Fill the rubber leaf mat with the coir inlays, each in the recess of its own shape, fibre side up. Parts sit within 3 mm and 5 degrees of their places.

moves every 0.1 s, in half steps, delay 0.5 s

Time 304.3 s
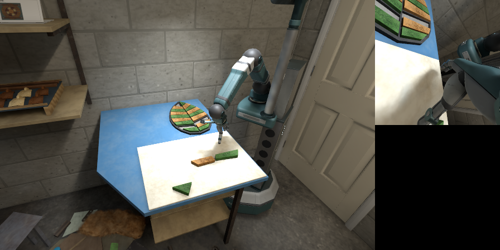C533 R555663474518597486541506591096t514472614i521622614m504623615e586559509

R468486427461442497500i500486505m500488504
R465484424458436498500t500504502i500487503m500488502
R466482426458432500500t500509504m500489501
R466484426462432503500t500511503i500487500m500488500
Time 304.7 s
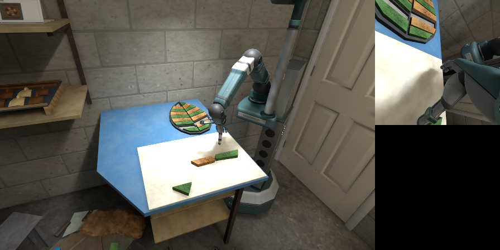C533 R553662469522595478529515595096t515478618i521615619m504615620e586559508

R467484428464430507500t500511502i500494500m500489500
R469484432467430509500t500509501i500494500m500495500
R470484435468428512500t500503500m501500500
R470486435471428514500t500505501i500494501m500499500
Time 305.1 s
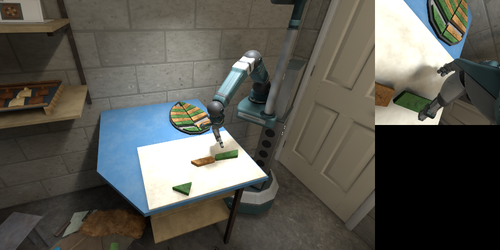C533 R547659453538586466489541590096t515485622i521599625m504600625e586561506

R470488438474428516500t500504500i500498500m500498500
R469490439476428520500
R469494442478428524500
R468496444480428525500t500503500
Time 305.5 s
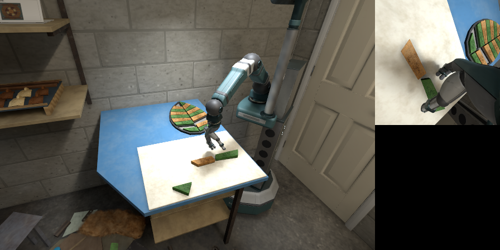C533 R541655438552579468447559561076t515498625i521590625m504589625e585565504

R468498444483430527500
R467500446486430531500t500501500i500498500m500499500
R466504447486430534500t500505500i500495500m500497500
R463508448488432538500t500500499i500499500m500499500
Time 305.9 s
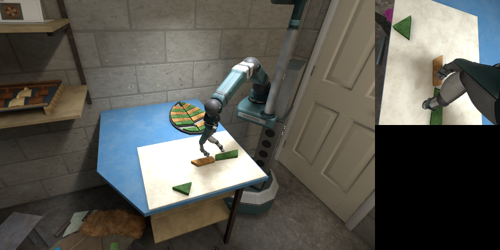C533 R534653426555582483419557513070t515503625i521587625m504588625e583570500

R462510449491434540500t500505500i500498500m500499500
R462512449495434543500t500499500i500503500m500502500
R462514449495436545500i500503500
R459516450499438548500
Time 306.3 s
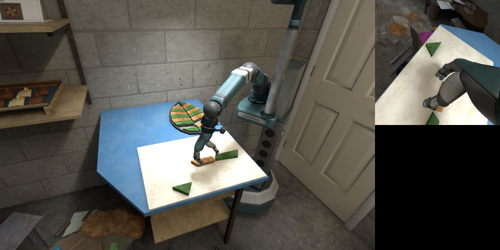C533 R527653415542591500415539464067t515505625i521586625m504587625e582576497

R458518451499440550500
R460520453501442552500
R465518456502446553500
R469518461503454551500
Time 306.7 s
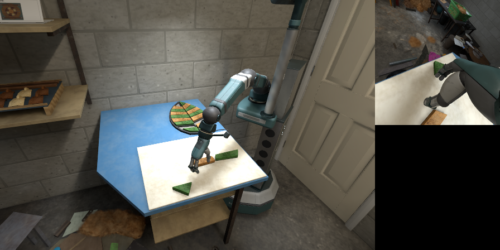C533 R518656405512599509435514425064t515507625i521586625m504587625e580584493

R476514471503466538500
R484508481502478526500
R491502489501488516500
R496502495500494507500
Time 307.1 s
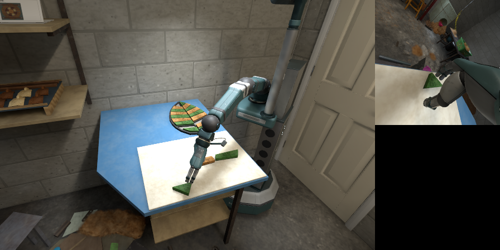C533 R508659395472596506471498404066t515506625i521587625m504588625e579595490

hold
hold
hold
R499510502
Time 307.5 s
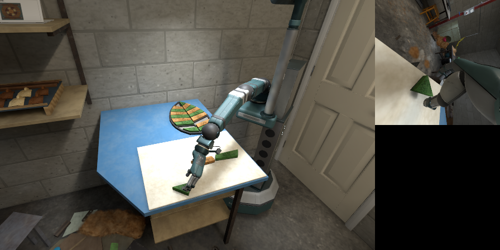C533 R502661389449586499494495400066t515506625i521587625m504588625e579601489

R499522502
R499534502
R500538500
R500532500499500502500
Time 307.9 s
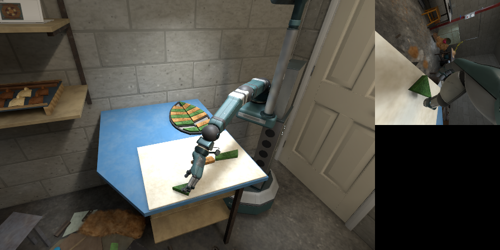C533 R502662388447585498495495400066t515506625i521587625m504588625e579601489

R500524500
R499512502
hold
hold
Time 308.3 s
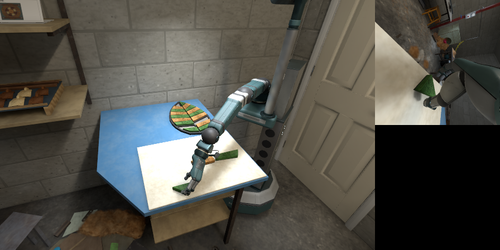C533 R502668388447585498495495400066t515506625i521587625m504588625e579605488

Rt500505500i500493500m500494500
Rt500511500i500487500m500488500
Rt500511500i500488500m500488500
Rt500510500i500488500m500488500
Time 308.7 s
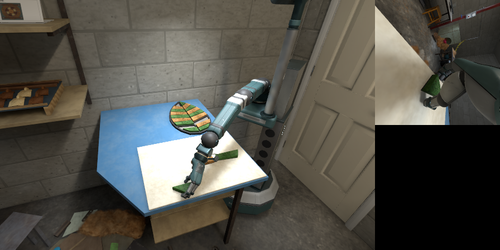C533 R502671389447585498495495400066t515506625i521587625m504588625e579606488

Rt500510500i500489500m500488500
Rt501501500i500499500m500501500
Rt501505499i500497499m500504499
Rt501509498i500495498m500503498
Rm500500499
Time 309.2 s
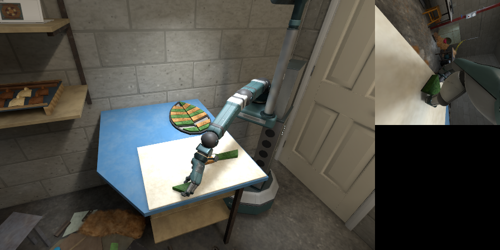C533 R501671389447585498495495400046t515515625i521576625m504576626e579606488

Rt501511499i500490499m500495500
Rt501510499
hold
Ri499490498
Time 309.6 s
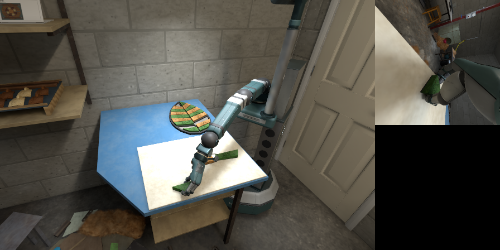C533 R502671389447585498495495400043t515516625i521575626m504574625e579606488

R500498500
R500490500
R500478500
R502466501
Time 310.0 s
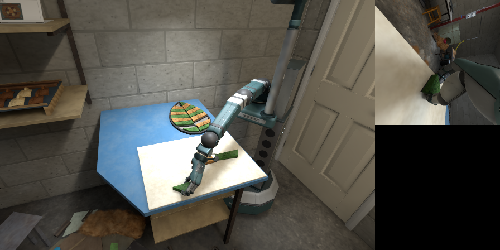C533 R502671389447585498495495400040t515517624i522574626m504571625e579606488

R500458500
R500464500
R500474500
R502488501
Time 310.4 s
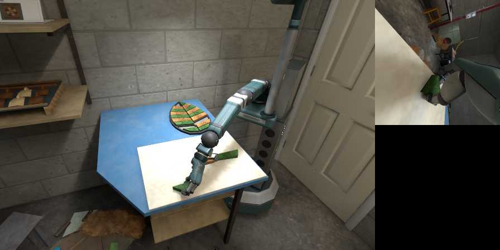C533 R502669388447585498495495400040t515517625i521574626m504571625e579605488

hold
hold
hold
B500500497
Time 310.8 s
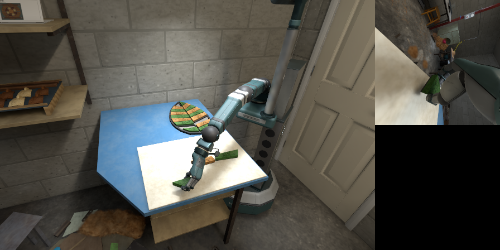C533 R502662388447585498495495400040t515517625i521574626m504571625e579601489

B500500488
R499498502 B500500473
R498498503 B500500459
R498498503 B500500447
R499500502 B500500437
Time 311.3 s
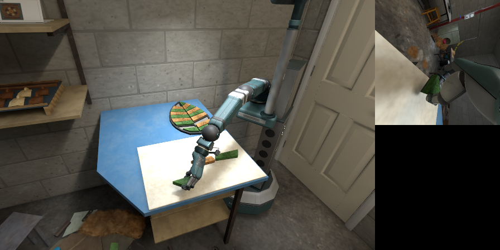C533 R501662389447585498495495400040t515517625i521574626m504571625e579601489

R499500502 B500500429
B500500425
B500500423
R500498500 B500500423
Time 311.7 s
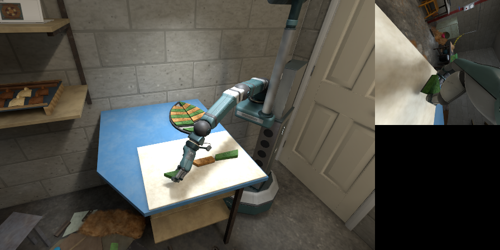C533 R485662405447585504485495401040t515517625i521574626m504571625e573600496

B500500426
B500500432
B500500440
B500500451
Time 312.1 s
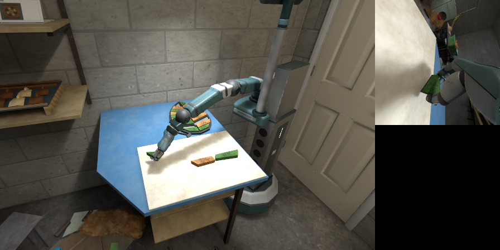C533 R458662441449585515464495407040t515517625i521574626m504571625e563600512

R503500499 B500500464
R501500498 B500500478
R502498497 B499500491
R502498497 B496500498
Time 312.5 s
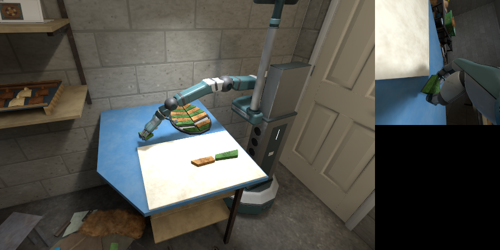C533 R440662480453585525446495416040t515517625i521574626m504571625e558601528

R501498498 B490500501
B482500501
B475500501
B468500500
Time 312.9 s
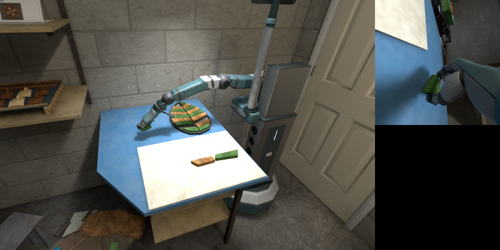C533 R436662495455585528440495420040t515517625i521574626m504571625e557600534

B462500500
B455500500
B450500500
B444500500
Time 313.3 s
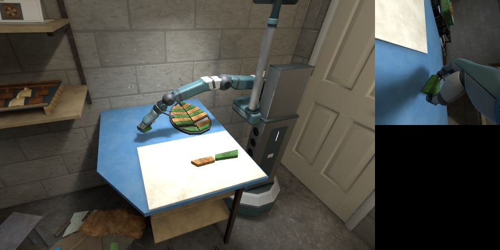C533 R438661488455585528440495420040t515517625i521574626m504571625e559600527

B440500500
B436500500
B432500499
B429500499
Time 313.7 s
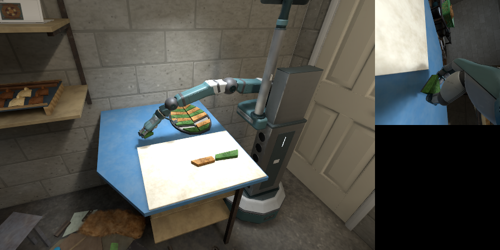C533 R444661471455585528440495420040t515517625i521574626m504571625e565600510

B427500500
B425500500
B424500500
B425500500
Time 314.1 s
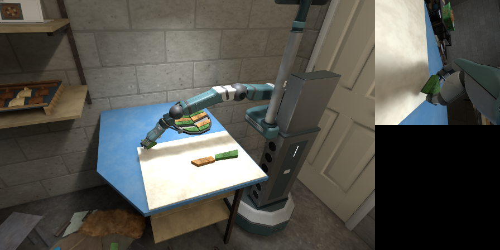C533 R453661446455585528440495420040t515517625i521574626m504571625e573600485

B425500500
B426500500
B428500500
B432500500
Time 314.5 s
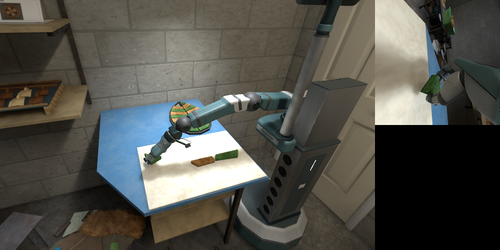C533 R463661417455585528440495420040t515517625i521574626m504571625e583600456

B435500499
B439500499
B443500500
B448500500
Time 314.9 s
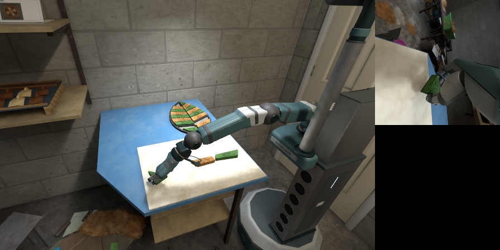C533 R473661387455585528440495420040t515517625i521574626m504571625e593600426

B454500500
B461500500
B467500500
B473500500
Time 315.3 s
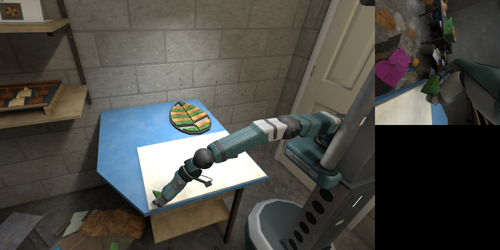C533 R480661365455585529440495420040t515517625i521574626m504571625e600600407

B479500500
B487500500
B494500500
hold
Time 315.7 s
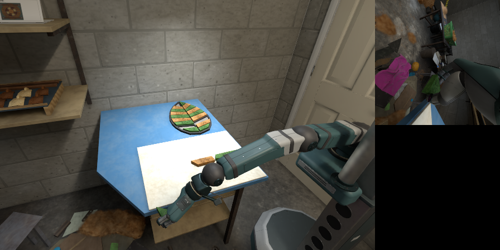C533 R486661347455585528440495420040t515517625i521574626m504571625e607600386

hold
hold
R495498528500504500500
R489498561500508500500
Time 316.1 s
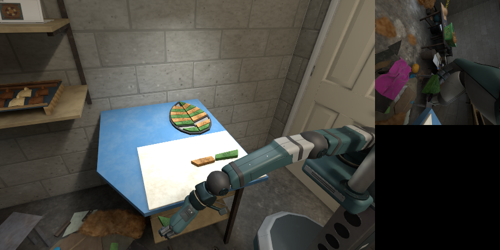C533 R488661341455585528440495420040t515517625i521574626m504571625e609600380

R487498593500514500500
R487500610500516500500
R491498625500518500500
R497498634500518500500
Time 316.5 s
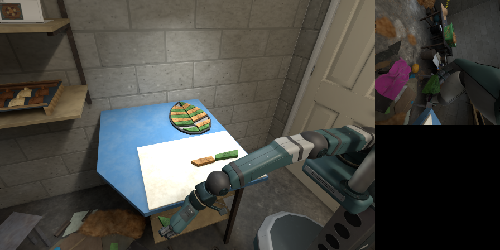C533 R488662343455585529439495421040t515517625i521574626m504571625e609600380

R503498639500520500500i500492498m500498498
R509498638498520499500
R516498638498520499500
R522498637500520500500
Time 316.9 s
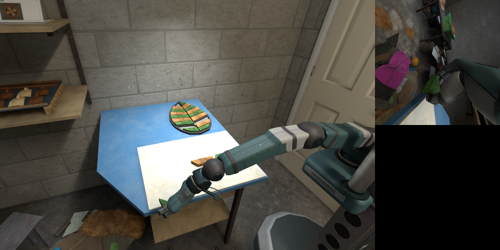C533 R485661365459585533431495428040t515517625i521574626m504571625e608593389

R530498635500520500500
R537498636500520500500
R544498633501520498500
R551498630501520498500
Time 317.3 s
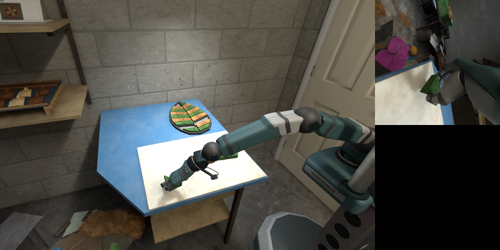C533 R487661393464585538421494439040t515517625i521574625m504571624e609584401

R557500628500520500500
R564500625500520500500
R572498621498520499500
R578498615498522499500
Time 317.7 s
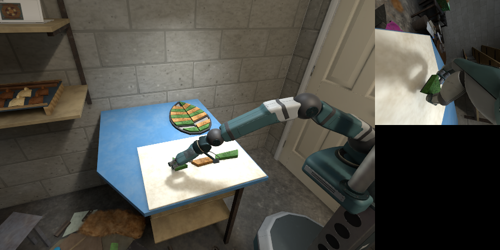C533 R495661420469585542413494450040t515517625i521574625m504571624e613575411

R585498613498522499500
R590500609500520500500
R595500602501520498500
R602500595499520497500
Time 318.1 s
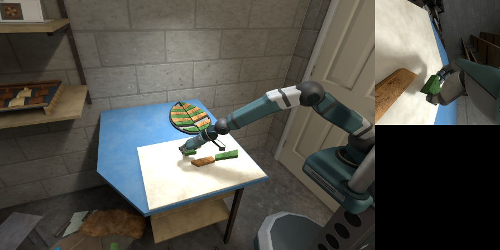C533 R508661446476585546407494463040t515517625i521574625m504571624e619567421

R608498590498522499500
R610500584500522500500
R605502573500520500500
R595506559500518500500
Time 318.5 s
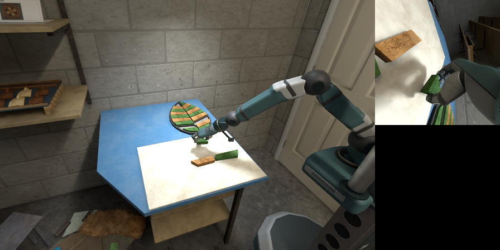C533 R527661468483586549403493478040t515517625i521574625m504571624e627559429

R569516541500512500500
R542524524501508498500
R518520513
hold
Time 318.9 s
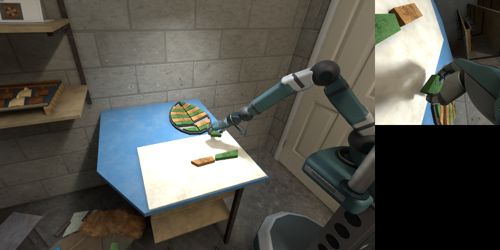C533 R549661484490586550401493493040t515517625i521574625m504571624e637552435

hold
hold
R500512500498500499500
R500524500
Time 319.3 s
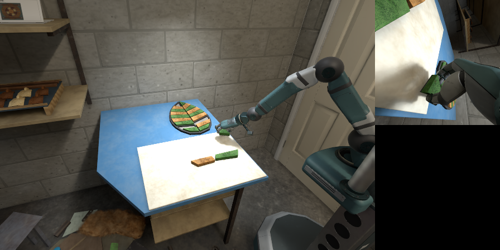C533 R559665490494586551400493499040t515517625i521574625m504571624e639552437

R500528500498500499500
R500524500t501508499i500493499m500499500
R500514500t500503500i500498500
Rt500499500i500501500m500501500
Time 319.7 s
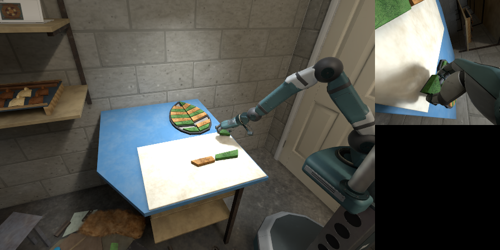C533 R559666490494586550400494499040t515517625i521574625m504571624e639552438

Rt500497500i500503500m500503500
Rt500495500i500505500m500505500
Ri500506500m500508501
Rt501498500i500504500
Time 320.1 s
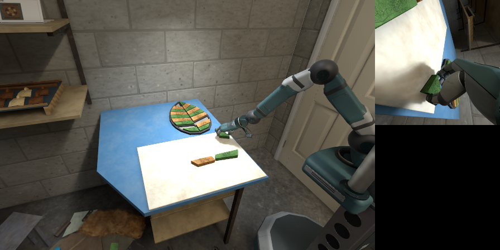C533 R559671490495587550400494499041t515517625i521574625m504571624e637555439

Rm500505501
R500498500
R500490500t500501500
R500478500
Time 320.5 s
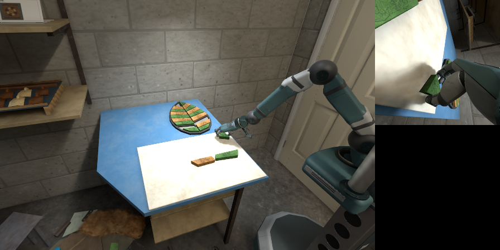C533 R559671490495587550400494499050t514512625i521579625m504576624e637555439

R500468500
R500462500
R502466501
R502476501
